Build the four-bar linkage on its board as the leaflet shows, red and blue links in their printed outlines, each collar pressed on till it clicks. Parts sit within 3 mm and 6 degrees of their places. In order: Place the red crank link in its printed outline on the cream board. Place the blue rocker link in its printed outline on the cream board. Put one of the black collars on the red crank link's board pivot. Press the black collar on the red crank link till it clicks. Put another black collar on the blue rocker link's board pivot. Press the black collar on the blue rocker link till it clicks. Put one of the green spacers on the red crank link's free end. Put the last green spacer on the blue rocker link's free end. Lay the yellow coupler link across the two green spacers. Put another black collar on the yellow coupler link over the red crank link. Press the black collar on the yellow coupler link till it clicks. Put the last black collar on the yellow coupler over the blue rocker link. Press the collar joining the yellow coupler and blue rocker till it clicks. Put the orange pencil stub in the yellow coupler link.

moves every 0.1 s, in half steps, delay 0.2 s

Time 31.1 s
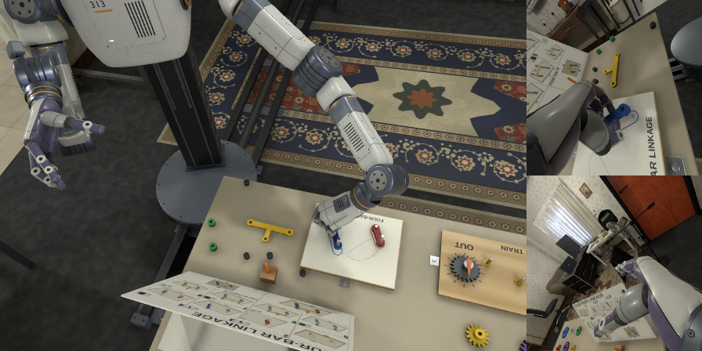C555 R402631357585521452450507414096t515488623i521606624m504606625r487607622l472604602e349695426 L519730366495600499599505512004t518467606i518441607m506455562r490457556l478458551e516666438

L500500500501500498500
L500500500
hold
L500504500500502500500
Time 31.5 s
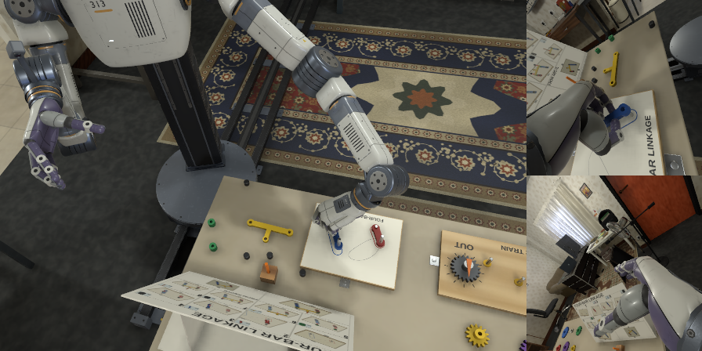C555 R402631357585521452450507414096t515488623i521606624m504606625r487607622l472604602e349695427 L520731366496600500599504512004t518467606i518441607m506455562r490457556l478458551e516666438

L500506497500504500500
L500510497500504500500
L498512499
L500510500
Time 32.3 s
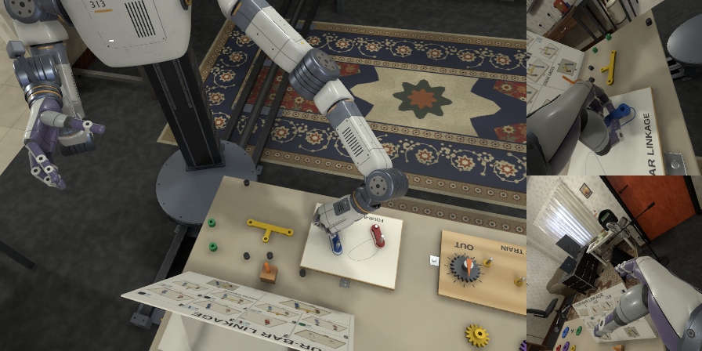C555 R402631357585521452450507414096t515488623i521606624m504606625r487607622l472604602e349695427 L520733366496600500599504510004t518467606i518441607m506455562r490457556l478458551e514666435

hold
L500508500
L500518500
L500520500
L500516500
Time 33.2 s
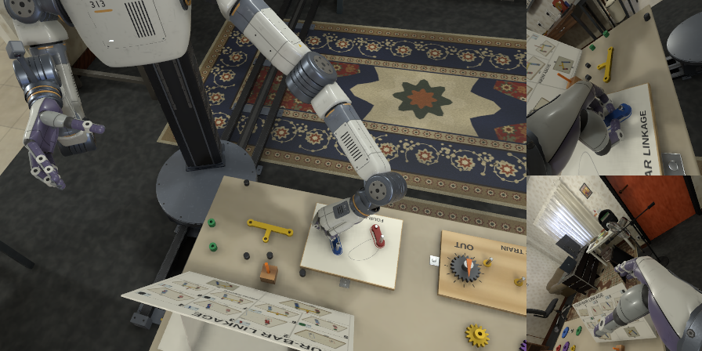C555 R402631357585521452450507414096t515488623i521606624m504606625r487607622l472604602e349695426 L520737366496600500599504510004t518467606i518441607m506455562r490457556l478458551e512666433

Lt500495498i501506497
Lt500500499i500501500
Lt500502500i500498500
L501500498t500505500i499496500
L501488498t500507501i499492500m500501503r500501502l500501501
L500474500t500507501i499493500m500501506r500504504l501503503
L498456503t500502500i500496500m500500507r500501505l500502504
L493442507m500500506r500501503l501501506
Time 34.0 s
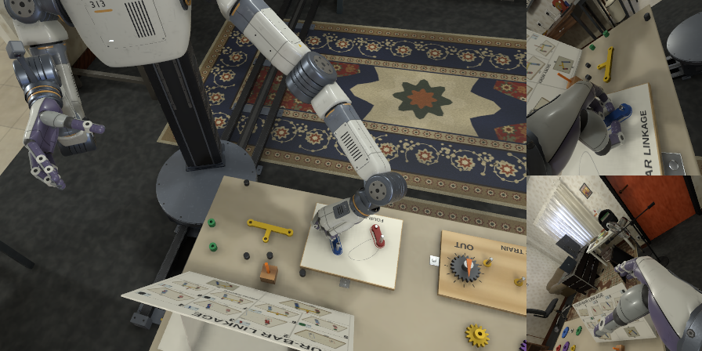C555 R402631357585521452450507414096t515488623i521606624m504606625r487607622l472604602e349695427 L520736366497600500599503510010t518471606i518436607m506455563r490457556l478458551e512666433

L485432511m500500505r500499505
L474434519m500501504l501500504
L464448526l500500502e535496554
L462466529m500500502r500500502
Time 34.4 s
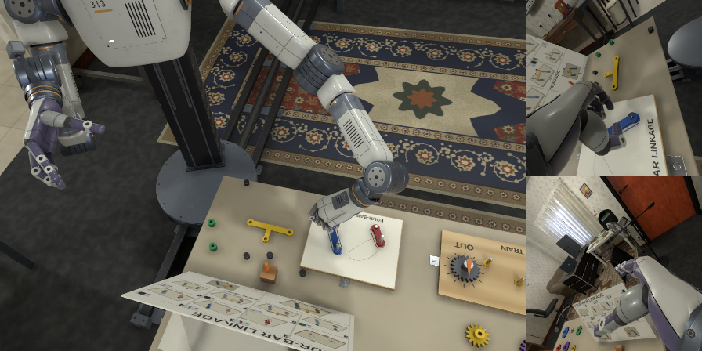C555 R402631357585521452450507414096t515488623i521606624m504606625r487607622l472604602e349695426 L518725367497600500599503510014t518474606i518432607m506456571r490459561l479460557e518666440

L467484526l500501501
L476496517
Lr500501501
L496502502
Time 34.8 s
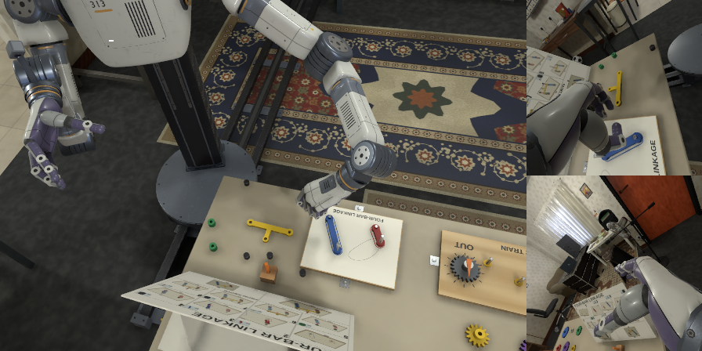C555 R402631357585521452450507414096t515488623i521606624m504606625r487607622l472604602e349695427 L511717372497600499599503510014t518473606i518432608m506456574r490459565l478461559e524666450

hold
hold
Lt500500501i499499502
Lt500506509i498492511
Lt500519517i497478517
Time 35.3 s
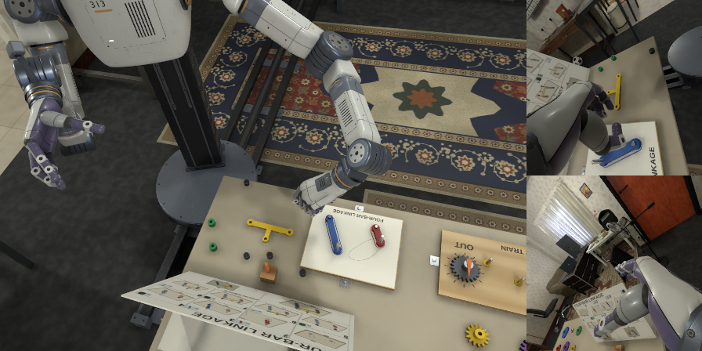C555 R402631357585521452450507414096t515488623i521606624m504606625r487607622l472604602e349695427 L510717373497600500599503510014t518473606i518432608m506456574r490460566l479461560e524666452

Lt500531516i499470513
Lt500530508i500476505
Lt498520500i501486499
Lt497509498i500493499
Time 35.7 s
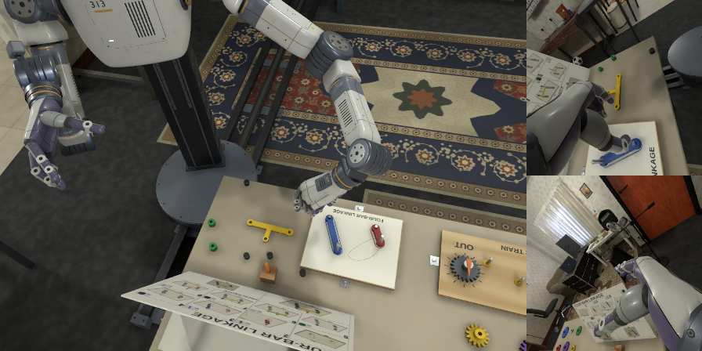C555 R402631357585521452450507414096t515488623i521606624m504606625r487607622l472604602e349695427 L510717373496600500599504510052t518498624i515405625m506456574r490460566l479461560e524666451

Lt498504499
hold
hold
L495494504503492500500t500495501i500505501
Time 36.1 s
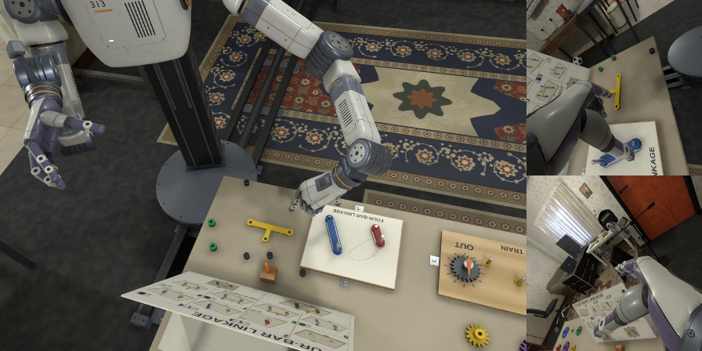C555 R402631357585521452450507414096t515488623i521606624m504606625r487607622l472604602e349695427 L510717373496600500599504510072t515512623i515394624m506456574r490460566l479461560e524666451

L487490508504484501500t500488502i500517502
L478488516509476501500t500486501i500517501
L471490523513468502500t500487500i500513500
L463492528517458504500t500490500i500512500
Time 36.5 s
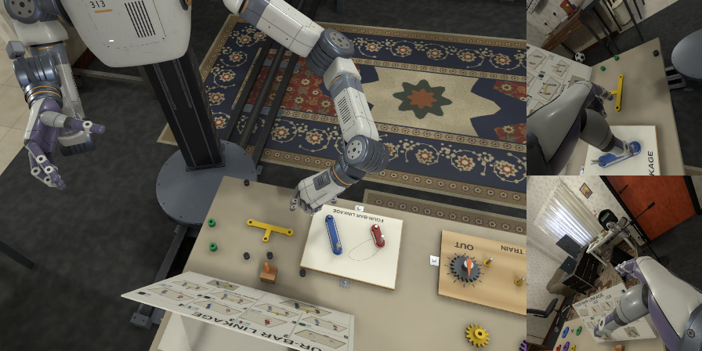C555 R402631357585521452450507414096t515488623i521606624m504606625r487607622l472604602e349695427 L508716374496600502598503517058t515504625i515406625m506456574r490460566l479461560e525666453

L458494531517450507500t500488500i500513500
L456496535517448510500t500487500i500512500
L456498535519448511500t500489500i500511500
L457500536518448513500t500491500i500505500
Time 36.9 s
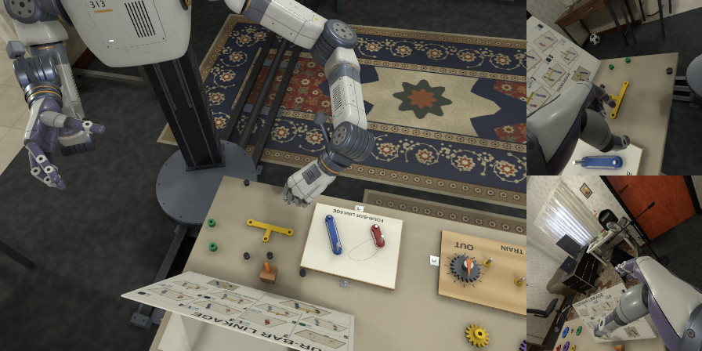C555 R402631357585521452450507414096t515488623i521606624m504606625r487607622l472604602e349695427 L500715381491599511588503547035t515489625i515422625m506456574r490460566l479461560e529666463

L457502536515446513500t500491500i500505500
L456504537514446515500t500498499i500505499m500500499
L456504537513446517500t500498500i500502500m500501500
L458504539512446518500t500496499i500504499m500500499
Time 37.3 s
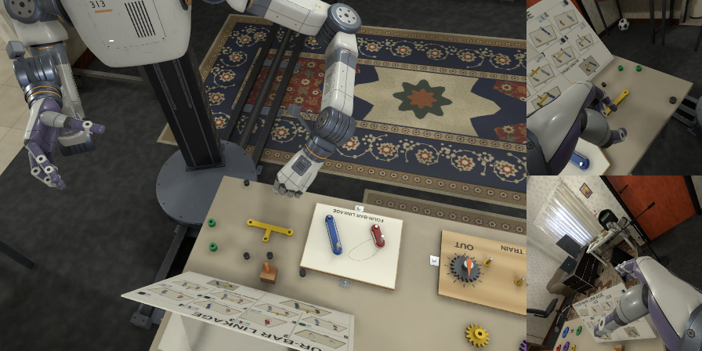C555 R402631357585521452450507414096t515488623i521606624m504606625r487607622l472604602e349695427 L491715388477596517565502576019t515477625i515430625m506456574r490460566l479461560e532663475

L458506539510446520500t500487498i501510498m500500498r500500498l501499498
L457508540508446520500t500498500i500502500m500499500r499500500l500499500
L458510539506446519500t501493499i501506499m500500499r500500499l500499499
L454512541505448521500t500505501i499493501m500500502r500500501l500500501
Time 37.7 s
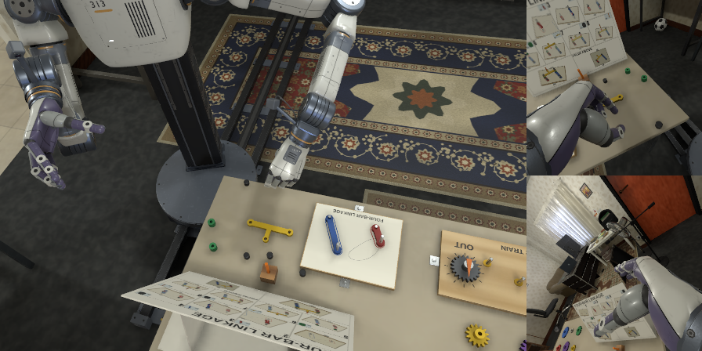C555 R402631357585521452450507414096t515488623i521606624m504606625r487607622l472604602e349695427 L481715396460591512532501595008t515470623i516438624m506457573r490460565l479461559e536655486

L451512541503448524500e480530566
L451516541500448524500i499494501e442596606
L460520538498448520500
L468522534498454516500
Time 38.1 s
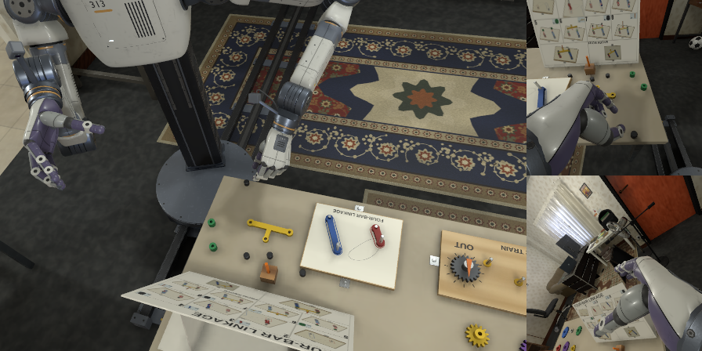C555 R402631357585521452450507414096t515488623i521606624m504606625r487607622l472604602e349695427 L471718403445583497496501600013t515473624i515433625m506456574r490460566l479461559e537651496

L473524527499464512500
L480528518497476508500
L487528511499486504500
L494518505500494503500
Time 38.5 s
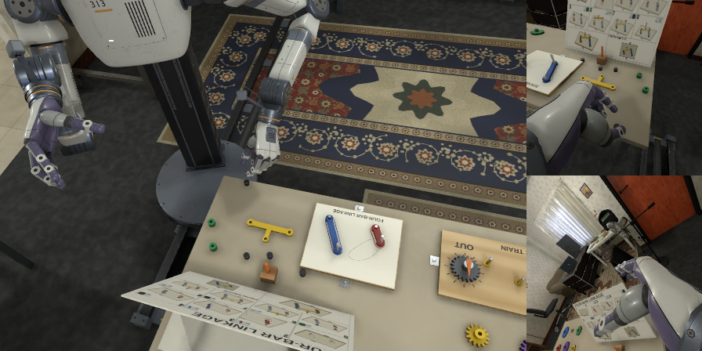C555 R402631357585521452450507414096t515488623i521606624m504606625r487607622l472604602e349695426 L464722409440577478466500594015t515474624i515432625m506456574r490460566l479461559e517674518

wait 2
L500500500
hold
L501506496
L507516487
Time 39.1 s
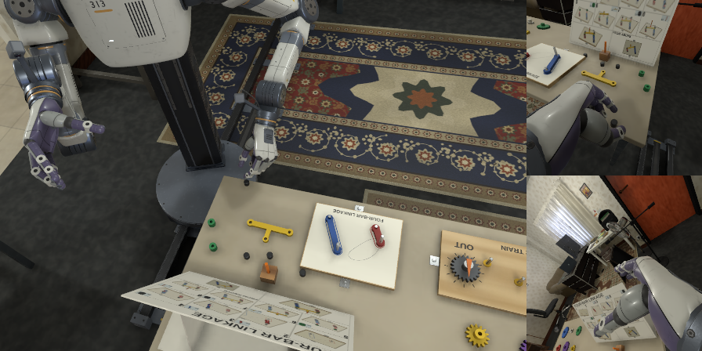C555 R402631357585521452450507414096t515488623i521606624m504606625r487607622l472604602e349695426 L463725410439576476463500593015t515474624i515432625m506456574r490460566l479461559e509678523

L509528484
L507542487
L502544494
L500536500
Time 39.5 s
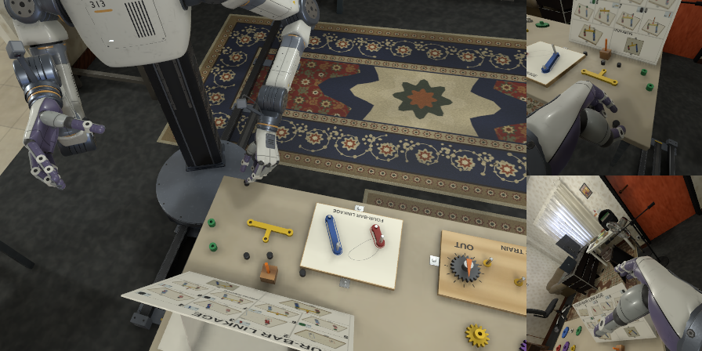C555 R402631357585521452450507414096t515488623i521606624m504606625r487607622l472604602e349695427 L464729408439576476463500593015t515474624i515432625m506456574r490460566l479461559e510680521

L500522500498498499500
hold
hold
hold
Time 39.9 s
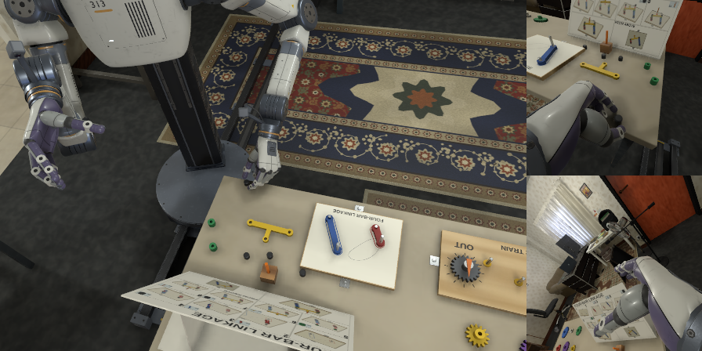C555 R402631357585521452450507414096t515488623i521606624m504606625r487607622l472604602e349695426 L464735407439576475462500593015t515474624i515432625m506456574r490460566l479461559e508682520

Lt500495500i500504500
L500500500501500498500
Li500504500
L500500500500500500500t500499500i500504500
L500500500499500502500t500501500i500504500
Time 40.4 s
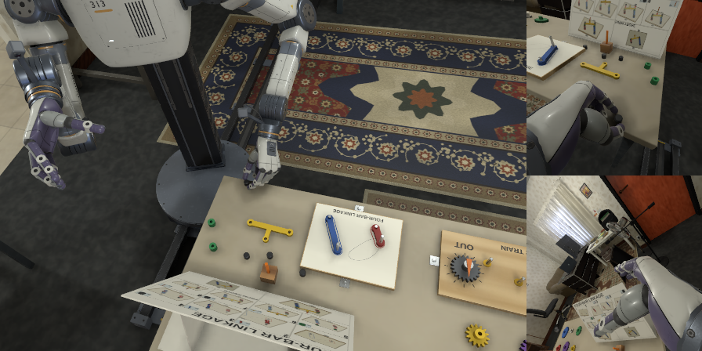C555 R402631357585521452450507414096t515488623i521606624m504606625r487607622l472604602e349695426 L464735407440576475462500592010t515471624i515435625m506456574r490460566l479461559e507682520

L501498498i500504500
L504484498i501505500
L509468494500496500500i501505500
L529462487500488500500i501505500
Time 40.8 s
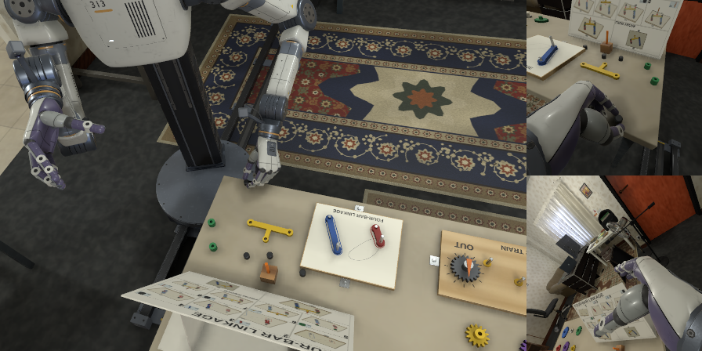C555 R402631357585521452450507414096t515488623i521606624m504606625r487607622l472604602e349695427 L465735407440576475462500592008t515471624i516440625m506456574r490460566l479461559e508682520

L553462474500476500500i500505500
L574468465500468500500i500505500
L586474458500464500500t500499500i500504500
L591480455500462500500t500492499i501506498m500500499r500500499l500500499
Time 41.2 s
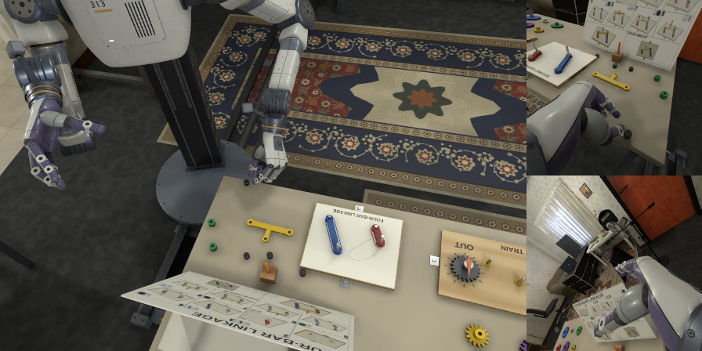C555 R402631357585521452450507414096t515488623i521606624m504606625r487607622l472604602e349695427 L472727403443576468452500588005t515472624i516446626m506456574r490460566l479461559e507682521

L591486455500460500500t500494500i501502500m499500500r500500501l500501500e465538473
L590490456500460500500t500495500m499500500e466540466
L590492456500460500500t500496501i500498501m500500501r500500501l500500501e465542456
L591492455500460500500t500496500m501500500e466544448
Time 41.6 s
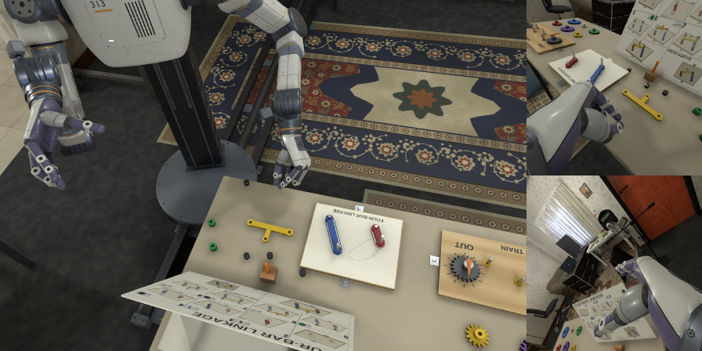C555 R402631357585521452450507414096t515488623i521606624m504606625r487607622l472604602e349695427 L491723394453575454430500572000t515466624i517450625m506456574r490460566l478461559e500689518

L590494454501460498500t500495500e468540438
L591496452500460497500t500494500e470536432
L590498454500460497500e474532427
L590500454501460498500t500494498i500507498m500500499r500500499l501500499
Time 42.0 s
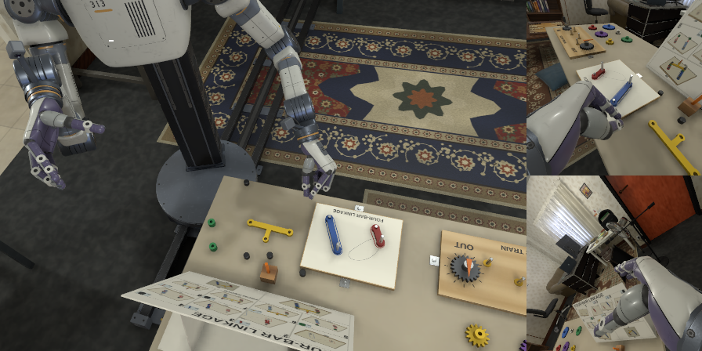C555 R402631357585521452450507414096t515488623i521606624m504606625r487607622l472604602e349695427 L510722384467575443413500550000t515462625i517448626m507456574r490460566l478461560e494697508

L590500454500460500500t500494498m500500497r500500497l501500497
L591502452500460500500t501496498i501506498
L587506454501460498500t501496498m500500497r500500497l500500497
L582508458501462498500m500500497r500500497l500499498
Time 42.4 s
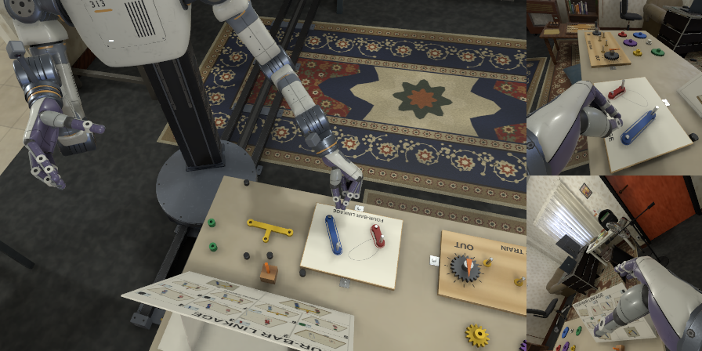C555 R402631357585521452450507414096t515488623i521606624m504606625r487607622l472604602e349695427 L529722374484575436403499524000t515460625i517449626m507456572r490460565l479461558e490703492

L568510463500468497500r500499498e495498425
L549514473500478497500m500500498r500499498l500499499
L529516484501488498500t500496499
L512512494500494500500i500504499
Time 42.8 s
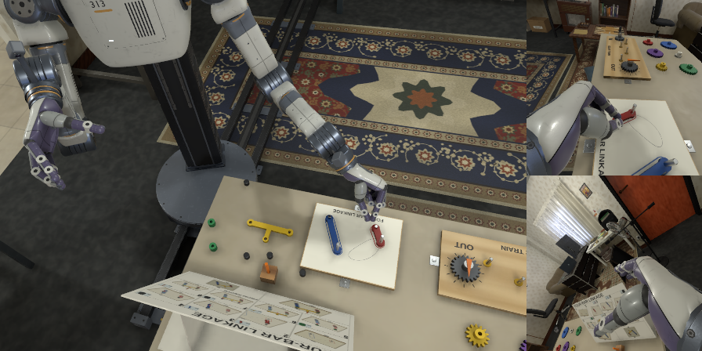C555 R402631357585521452450507414096t515488623i521606624m504606625r487607622l472604602e349695427 L545724366500575434400500500000t515461624i517449625m507456569r490460562l479460556e487704474

L504504498
Li501504499
hold
Li501503499
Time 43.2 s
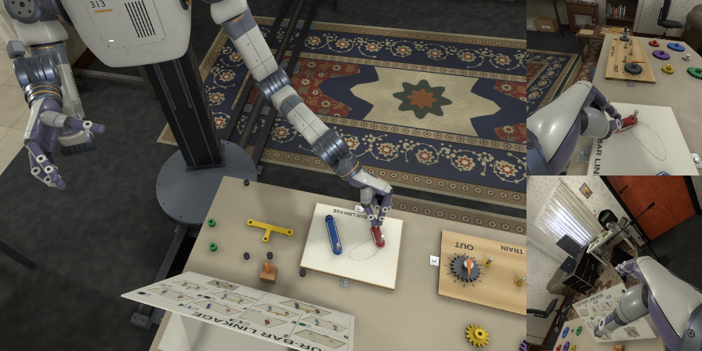C555 R402631357585521452450507414096t515488623i521606624m504606625r487607622l472604602e349695427 L548726365503575434400500496000t515461624i517450625m507456568r490459561l478460555e487703470

L496494502500502500500t500498499i500501500
L488484506500504500500t500505500i499493501m500500503r500500502l500500501
L474480516500512500500t500512500i498481502m500500505r500501503l500500502
L454482526500520500500t500514500i498480501m500500505r500502503
L434488537500528500500i499488499r500501503l500500502
L420492543500534500500
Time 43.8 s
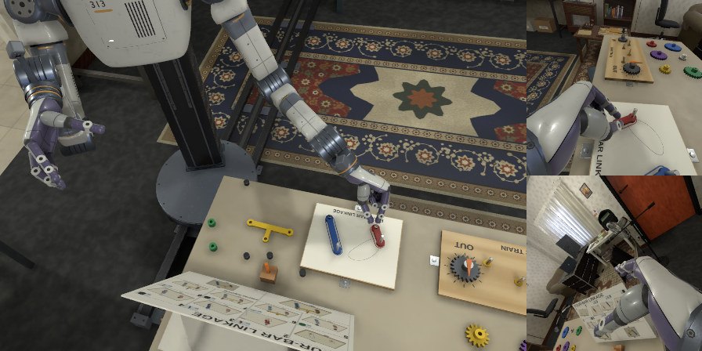C555 R402631357585521452450507414096t515488623i521606624m504606625r487607622l472604602e349695427 L546723366500575434400500500001t515465624i516443626m507457571r490459562l478460556e487704473

L412494548500538500500e514490594
L411494549500540500500r500499501l501501502
L411496549499540502500
L409498548499540502500t500499500l500501501
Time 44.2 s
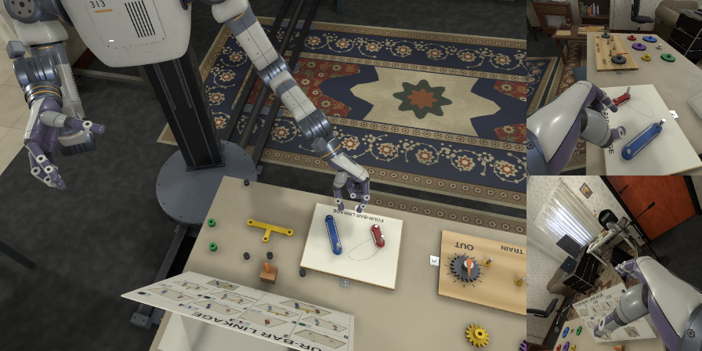C555 R402631357585521452450507414096t515488623i521606624m504606625r487607622l472604602e349695427 L530721375486576436402501521017t515476624i516431625m507456574r490461565l478460558e488704489

L407500547500540500500
L409500548500540500500
L412502548502540501500e536458567
L409502548500540503500e540454561
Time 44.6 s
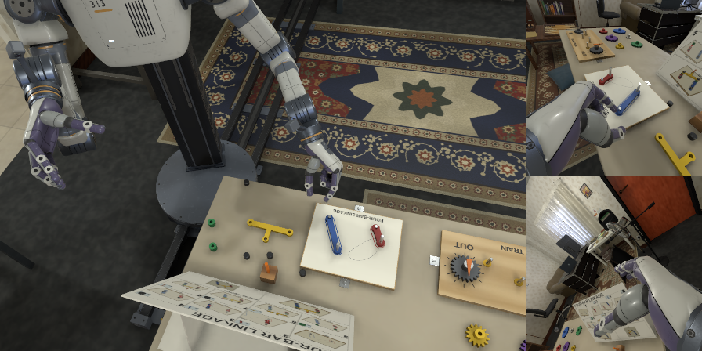C555 R402631357585521452450507414096t515488623i521606624m504606625r487607622l472604602e349695427 L511721385470576442412501547016t515475624i516431625m507456574r490460566l478461560e491699506

L410502546499540502500l501500500e537454551
L409504548500540500500e536454543
L410506546500540500500e537454534
L409506545502540501500e539456525
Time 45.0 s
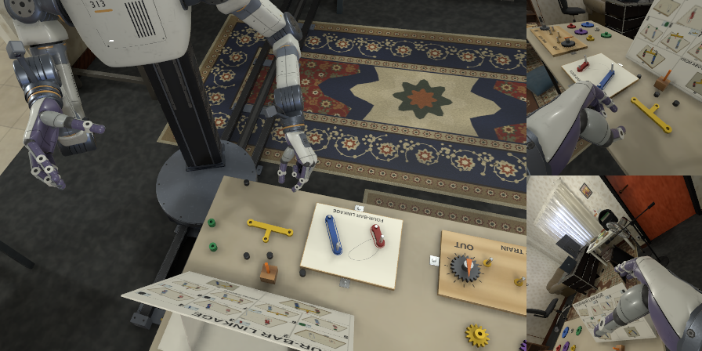C555 R402631357585521452450507414096t515488623i521606624m504606625r487607622l472604602e349695427 L492721395455576453428500569016t515475624i516431625m507456574r490460566l478461560e497691518

L415508543500536503500e538460515
L423510539499532502500
L438512532500526500500
L458512521500518500500
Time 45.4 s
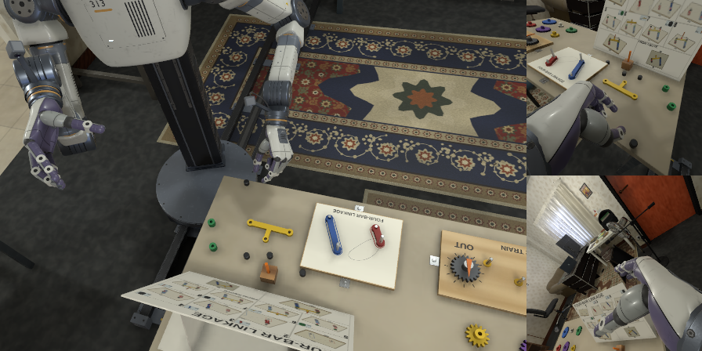C555 R402631357585521452450507414096t515488623i521606624m504606625r487607622l472604602e349695427 L473722405444576467449500586016t515475624i516431625m507456574r490460566l479461560e504683524

L477510511500512500500
L492506504
hold
hold
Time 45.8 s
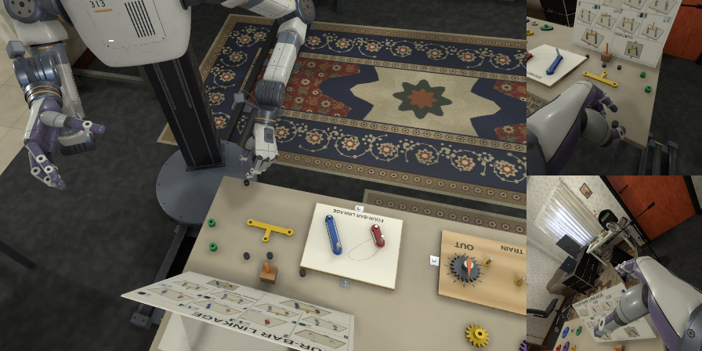C555 R402631357585521452450507414096t515488623i521606624m504606625r487607622l472604602e349695427 L463724410440576475462501592016t515475624i516431625m507456574r490460566l479461560e507680524

hold
L504510491
L507524483
L508538486
L506546492
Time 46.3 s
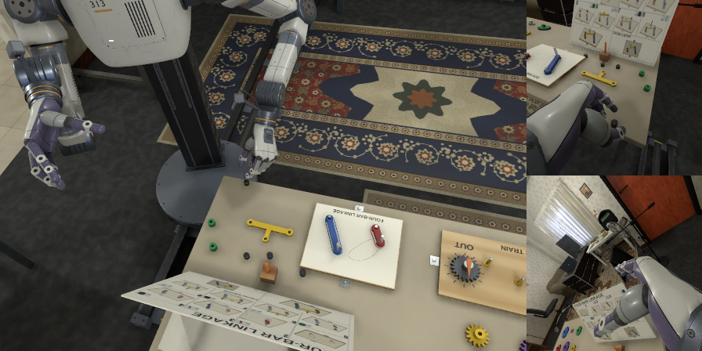C555 R402631357585521452450507414096t515488623i521606624m504606625r487607622l472604602e349695427 L463725410440576475462500593016t515475624i516431625m507456574r490460566l479461560e508680523

L501540498
L500528500
L500514500
hold
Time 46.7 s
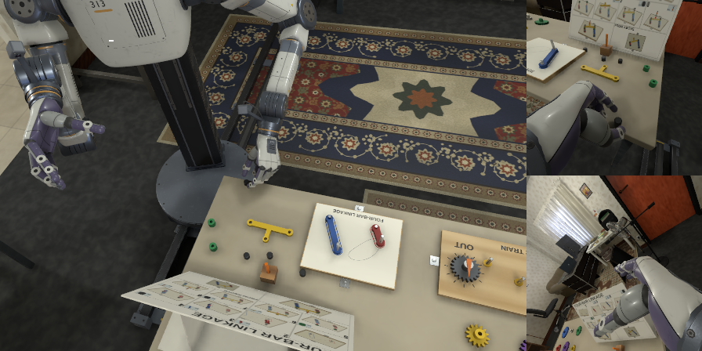C555 R402631357585521452450507414096t515488623i521606624m504606625r487607622l472604602e349695427 L464733408440576475462500593016t515475624i516431625m507456574r490460566l479461560e507682520

hold
hold
Lt500495500i499504500
hold
Li500504500
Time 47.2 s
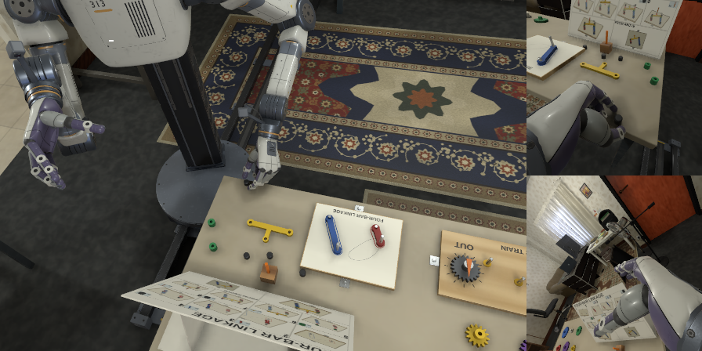C555 R402631357585521452450507414096t515488623i521606624m504606625r487607622l472604602e349695427 L464735408440576475462500593016t515475624i515431625m507456574r490460566l479461560e507682520

Lt500496500i500504500
Lt500496500i501504500
Lt500501500i500504500
Li501505500
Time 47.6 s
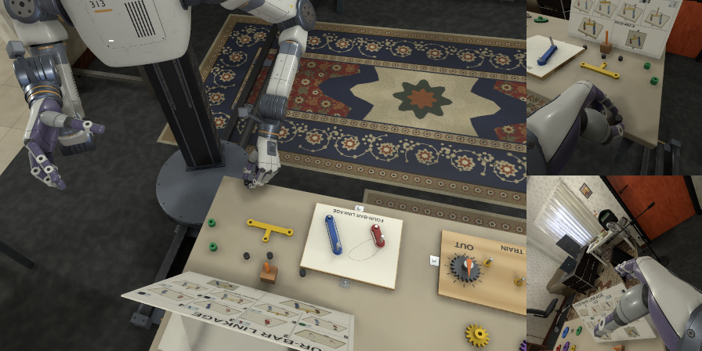C555 R402631357585521452450507414096t515488623i521606624m504606625r487607622l472604602e349695427 L464735408440576475462500593008t515469625i515437626m507456574r490460566l479461560e507682520

Li500505500
Li501505500
Li500506500
Lt500497499i500503499
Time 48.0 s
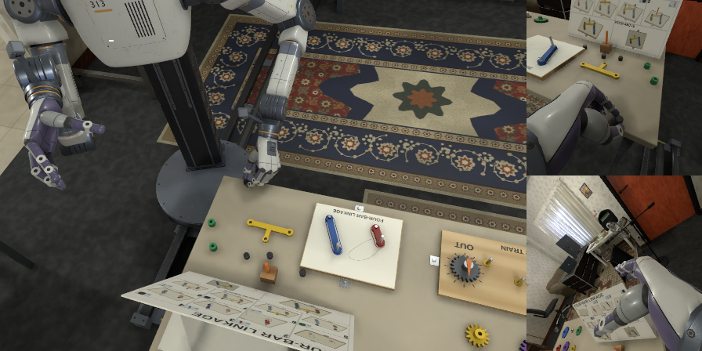C555 R402631357585521452450507414096t515488623i521606624m504606625r487607622l472604602e349695427 L464735408440576475462500593007t515471624i516442626m507456574r490460566l479461560e507682520

Lt501489498i501508497m500500499r500500498l500500499
Lt502483495i503513494m500500497r500500497l500500497
Li503514494
Lt501483495i502515494m500500497r500500497l501500497
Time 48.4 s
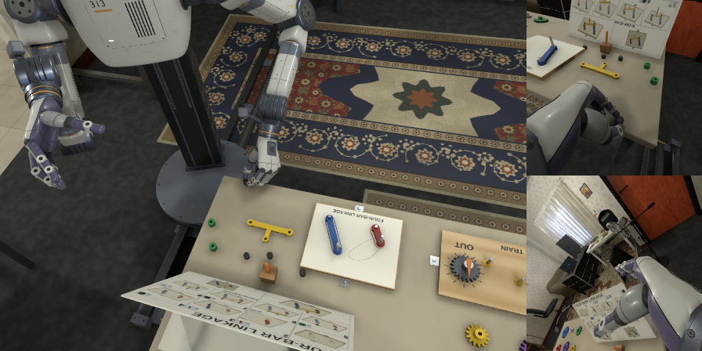C555 R402631357585521452450507414096t515488623i521606624m504606625r487607622l472604602e349695427 L464735408440576475462500593005t515470624i516444626m507456573r490460565l479461559e507682520

Lm500500497r500500497
Lt502483495i502516494m500500497l501499498
Lm500500497r500500497l500500498
Lm500500497l500500498
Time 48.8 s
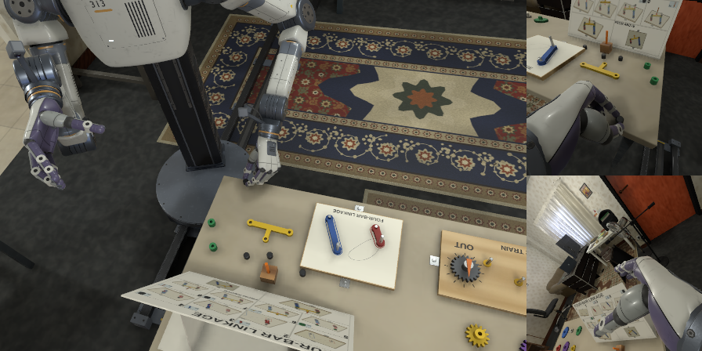C555 R402631357585521452450507414096t515488623i521606624m504606625r487607622l472604602e349695427 L464735408440576475462500593004t515469624i516444625m507456569r491460561l479461555e507682520

L500498500i503517493m500500497r500500497l500500498
L501486498m500500497l500499498
L508472496502496501500
L529462487502490501500t502482494m500499498r499499499l500499499
L552462476500482500500
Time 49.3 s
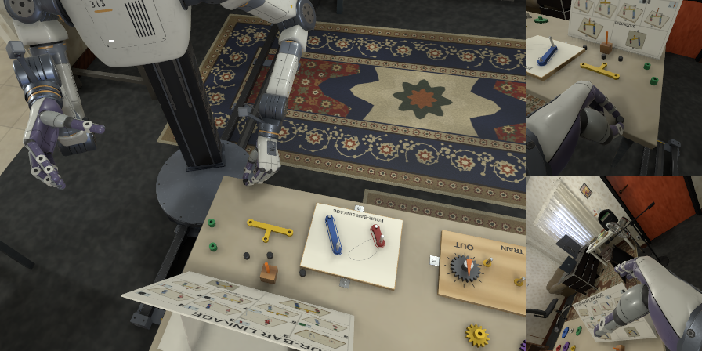C555 R402631357585521452450507414096t515488623i521606624m504606625r487607622l472604602e349695427 L464734408440576475462500593004t515469624i516444625m507456565r491460558l479460553e507682520

L572468465500474500500
L586474458500468500500r500498499l500499499
L591480455500466500500
L594484454500466500500
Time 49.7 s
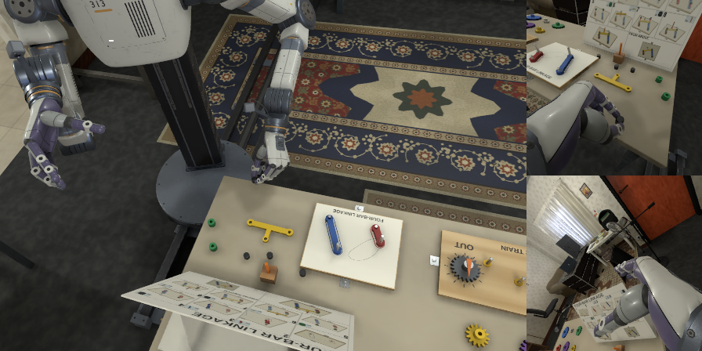C555 R402631357585521452450507414096t515488623i521606624m504606625r487607622l472604602e349695427 L474727403443576469452500588004t515469624i516444625m507455563r490459557l479459552e506683521

L594488454498466499500
L594490454498466499500
L594494454500464500500e483532456
L594494454500464500500
